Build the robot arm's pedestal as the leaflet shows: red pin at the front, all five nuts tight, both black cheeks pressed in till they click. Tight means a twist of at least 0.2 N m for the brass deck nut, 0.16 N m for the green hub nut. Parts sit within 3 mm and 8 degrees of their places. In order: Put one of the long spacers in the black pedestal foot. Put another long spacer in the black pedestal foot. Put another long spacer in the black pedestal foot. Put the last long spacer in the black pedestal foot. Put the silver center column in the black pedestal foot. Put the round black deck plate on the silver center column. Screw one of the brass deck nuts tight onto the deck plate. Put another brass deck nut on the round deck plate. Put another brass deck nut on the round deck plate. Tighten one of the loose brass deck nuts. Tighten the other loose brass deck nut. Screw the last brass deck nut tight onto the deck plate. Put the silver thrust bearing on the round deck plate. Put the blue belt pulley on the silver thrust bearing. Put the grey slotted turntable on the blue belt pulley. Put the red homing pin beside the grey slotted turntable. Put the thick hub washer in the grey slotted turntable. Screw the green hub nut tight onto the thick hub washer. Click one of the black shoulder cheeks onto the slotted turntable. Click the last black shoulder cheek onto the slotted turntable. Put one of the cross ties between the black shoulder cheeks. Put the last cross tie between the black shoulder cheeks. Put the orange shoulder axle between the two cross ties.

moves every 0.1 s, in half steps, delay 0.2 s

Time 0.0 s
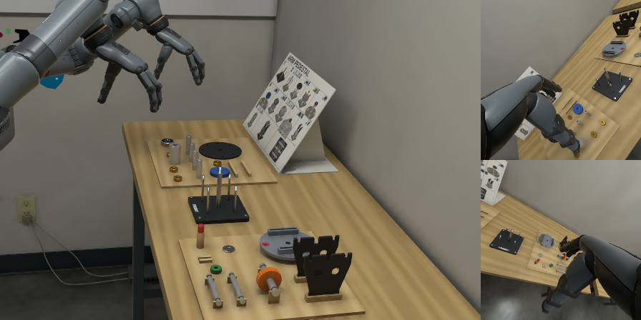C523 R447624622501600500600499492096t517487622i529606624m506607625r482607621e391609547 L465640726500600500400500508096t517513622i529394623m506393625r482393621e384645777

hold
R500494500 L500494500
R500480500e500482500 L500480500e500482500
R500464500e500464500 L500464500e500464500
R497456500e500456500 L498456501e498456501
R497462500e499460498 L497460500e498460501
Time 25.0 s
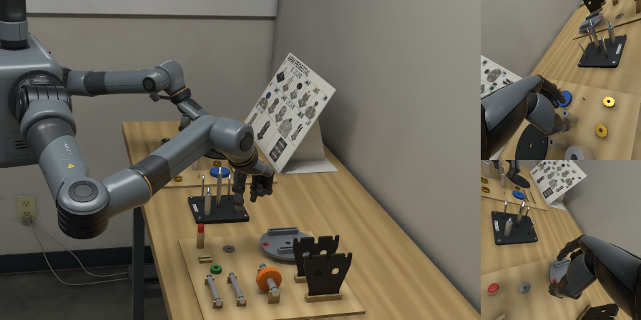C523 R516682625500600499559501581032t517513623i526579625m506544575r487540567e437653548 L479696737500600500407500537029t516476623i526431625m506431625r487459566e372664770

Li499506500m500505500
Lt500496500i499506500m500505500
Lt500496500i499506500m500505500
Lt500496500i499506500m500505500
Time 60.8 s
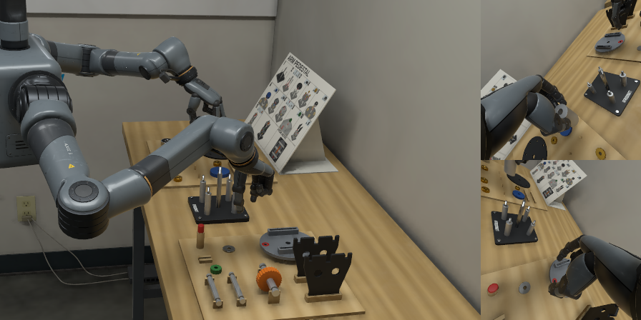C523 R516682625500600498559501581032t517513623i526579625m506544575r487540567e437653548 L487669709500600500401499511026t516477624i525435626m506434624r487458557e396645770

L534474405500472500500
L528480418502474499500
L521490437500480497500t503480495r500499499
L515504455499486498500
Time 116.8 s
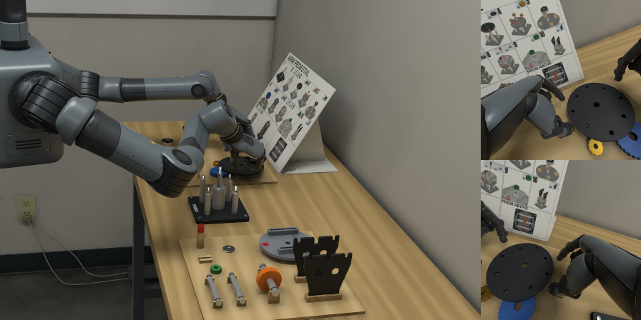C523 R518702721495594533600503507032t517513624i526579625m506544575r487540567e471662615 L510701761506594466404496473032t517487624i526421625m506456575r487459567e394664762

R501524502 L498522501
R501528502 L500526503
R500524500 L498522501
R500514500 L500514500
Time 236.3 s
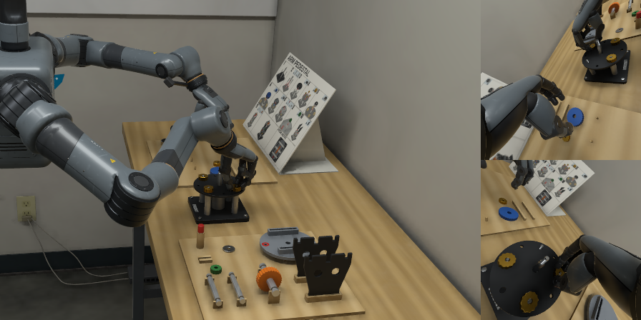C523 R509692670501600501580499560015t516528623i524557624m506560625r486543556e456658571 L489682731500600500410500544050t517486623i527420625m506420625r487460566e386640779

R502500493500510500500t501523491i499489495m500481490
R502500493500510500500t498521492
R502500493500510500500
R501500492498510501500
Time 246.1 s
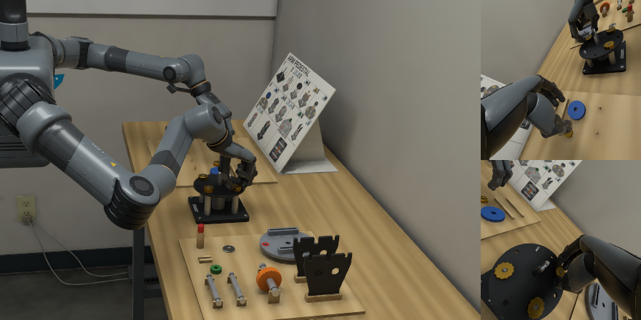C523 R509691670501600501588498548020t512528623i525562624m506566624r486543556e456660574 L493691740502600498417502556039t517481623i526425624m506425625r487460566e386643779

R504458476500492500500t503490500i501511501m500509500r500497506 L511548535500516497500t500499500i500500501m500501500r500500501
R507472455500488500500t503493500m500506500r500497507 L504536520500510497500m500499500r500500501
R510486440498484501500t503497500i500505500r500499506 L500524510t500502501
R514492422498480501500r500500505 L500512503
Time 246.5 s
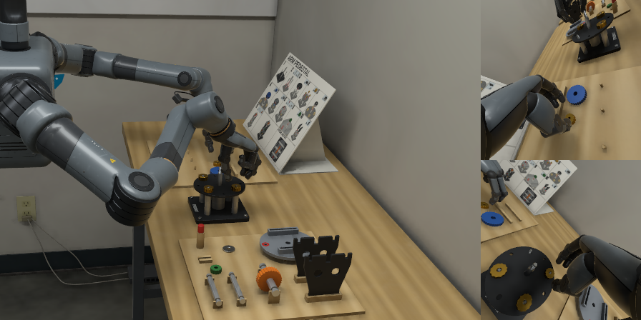C523 R509683666502600501586498551036t514520623i526571625m506574624r487541561e456657571 L495701747503600497424504565035t517479623i526426625m506428624r487460566e389647777

R517492404500476500500 Li500501499
R520492394500472500500e454452419 L500500497
R521490396498472501500
R518490405498476501500
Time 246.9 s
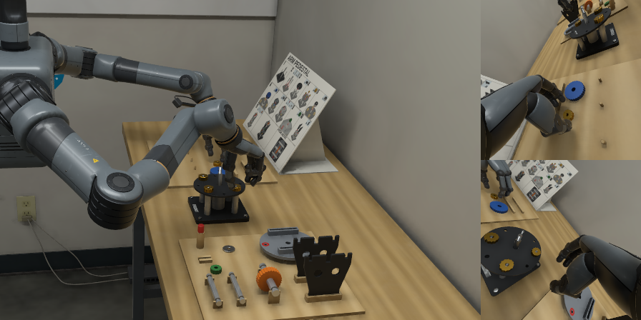C523 R513681645501600500575499567040t516518623i526575625m506575625r487540566e447649553 L495703748503600497425504566038t517480624i526426624m506426624r487460567e389649776

R516494418500478500500
R512498439500484500500
R509504457498488501500
R505512475
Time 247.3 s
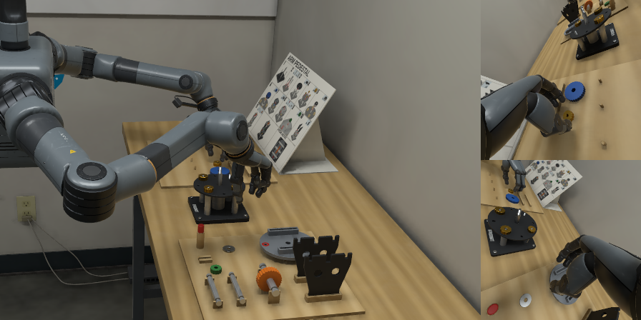C523 R516680627501600500563500578040t516518623i526575625m506575625r487540567e439641543 L495703747503600497425504566038t517480624i526426624m506426624r487460567e389649776

R503514487
R499512496500500500500
R500504500
hold
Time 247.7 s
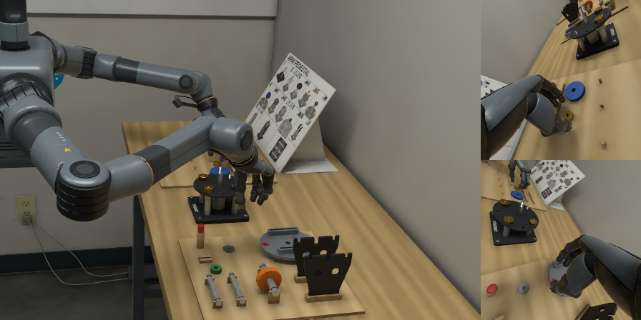C523 R516682624500600499560500580040t516518623i526575625m506575625r487540567e438641542 L495703747503600497425504566038t517480624i526426624m506426624r487460567e389649776

hold
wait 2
L500510500t500497500i500502500m500502500
L498520501500502500500t500495500i500504500m500505500
L498526501t500495500
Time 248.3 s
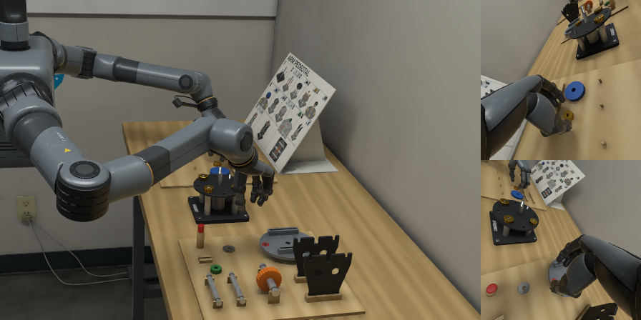C523 R516682624500600499560500580040t516518623i526575625m506575625r487540567e438641543 L495704748503600497425504566037t517480624i526426624m506426624r487460567e389649776

L500524500t500495500i500503500m500505500
L500514500t500496500i500503500m500505500
Lt500496500i500503500m500505500
Lt500496500i500503501m500505500
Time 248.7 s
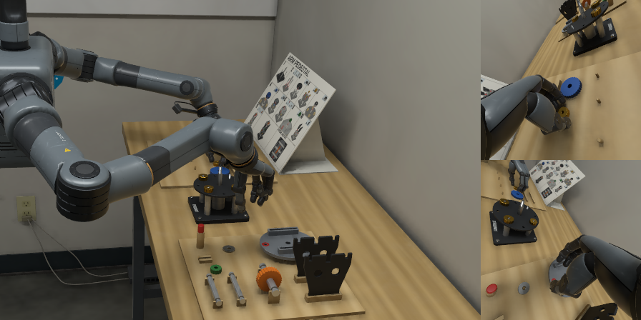C523 R516682624500600499560500580040t516518623i526575625m506575625r487540567e438641543 L495708748503600497425504566026t517474624i526431624m506432624r487460567e389651775

Lt500495500i500503501m500505500
Lt500495500i500504500m500505500
Lt500500499i499506500m500499500
Lt500500499i499506499
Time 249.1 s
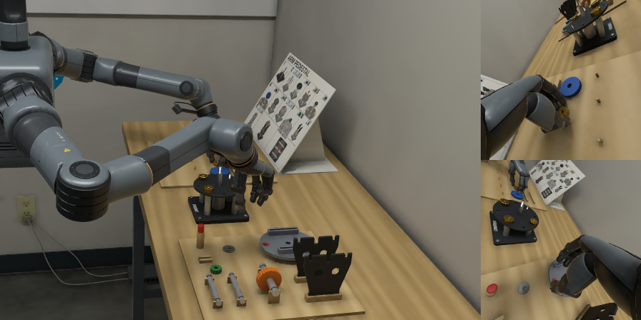C523 R516682624500600499560500580040t516518623i526575625m506575625r487540567e438641543 L495708748503600497425504566020t517472624i525434625m506437625r487460567e389651775

Li499505500m500499499
Lt500494499i500501499m500503499r500500499
Lt501489498i500501499m500505499r500500498
Lt501486497i500503498m500507498r500500497
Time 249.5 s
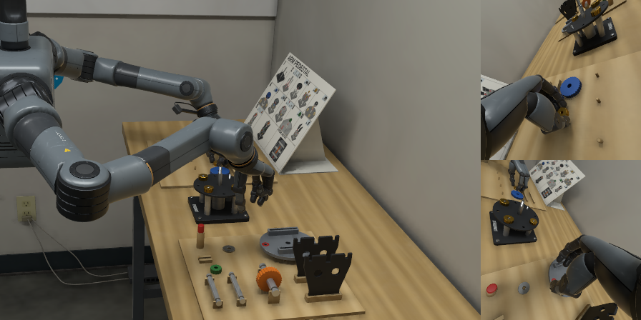C523 R516682624500600499560500580040t516518623i526575625m506575625r487540567e438641543 L495708748503600497425504566018t517472623i525439625m506436624r487460567e389651775

Lt501488497r500500497
Lr500500497
Lr500500497
L500498500r500500497
L502482499
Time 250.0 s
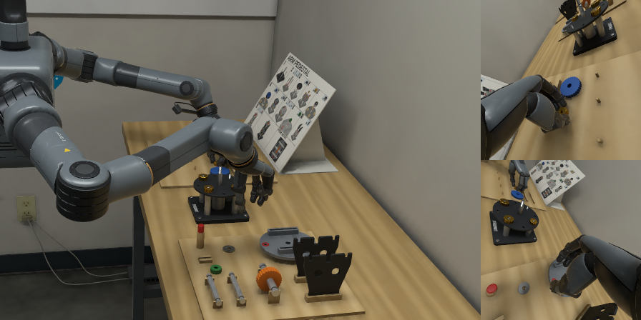C523 R516682624500600499560500580040t516518623i526575625m506575625r487540567e438641543 L495708748503600497425504566016t517470623i525438624m506437625r487460563e389651775

L502464493498498501500r500500497
L505452481500494500500
R499500498 L505452465501492502500
L509460444500488500500r500499498
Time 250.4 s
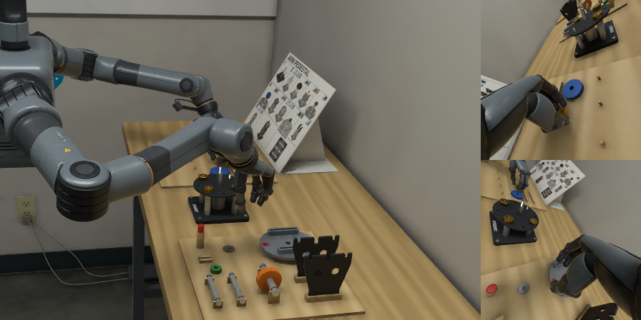C523 R516682624500600499560500580040t516518623i526575625m506575625r487540567e438641543 L496704747503600497424504565016t517470623i525438624m506437625r487460560e389649776

L512472426500482500500
L515476411500478500500
L517472401500476500500m500507497r500499499
L518470395500474500500
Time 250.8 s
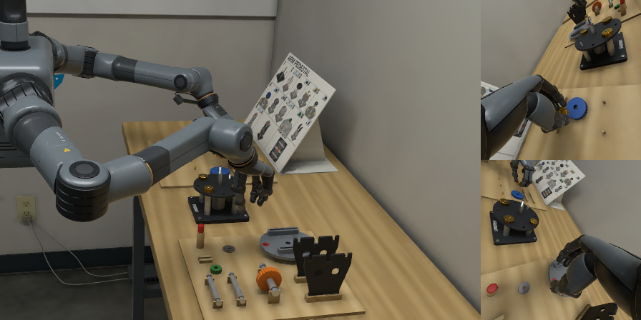C523 R516682624500600499560500580040t516518623i526575625m506575625r487540567e438641542 L497696734502600498418503557016t517470623i525438624m506437625r487459557e392649775

L520470394499474498500
L518472395499474498500
L518472398500474500500
L516474405500476500500
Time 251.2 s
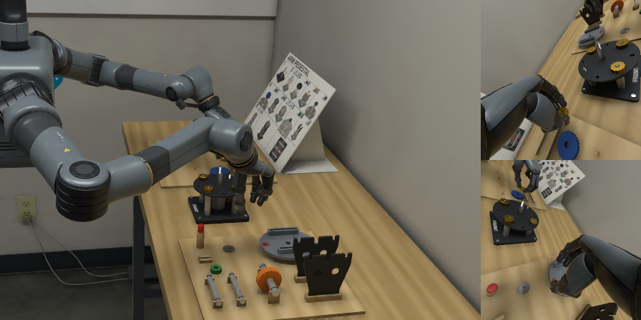C523 R516682624500600499560500580040t516518623i526575625m506575625r487540567e438641542 L501691714503600498409503542016t517470623i525438624m506437625r487458557e400653771

L513478420500480500500e557510459
L509486438500484500500e543506468
L506496457499488498500e530506473
L503506475e513508481
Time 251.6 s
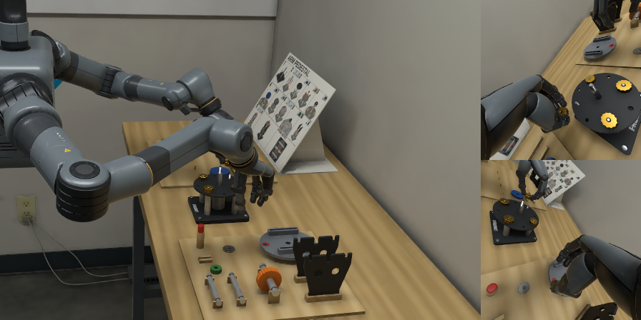C523 R516683624500600499560500580040t516518623i526575625m506575625r487540567e438641542 L504685692503600499403503524016t517470623i525438624m506437625r487458557e415658759

L501512489500498500500
L500510497
hold
hold
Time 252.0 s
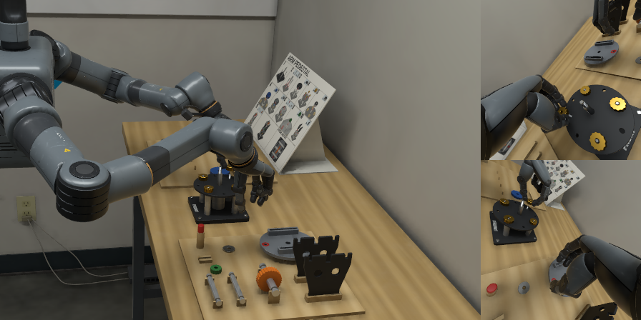C523 R516682624500600499560500580040t516518623i526575625m506575625r487540567e438641542 L504686687503600499402503520016t517470623i525438624m506437625r487458557e417659757

Lt500490497m500508497r500499500
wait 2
L499504498502500499500t500492498i500502499m500507497
L497510497504500499500t500493499i500501500m500506498
L496512495504500499500
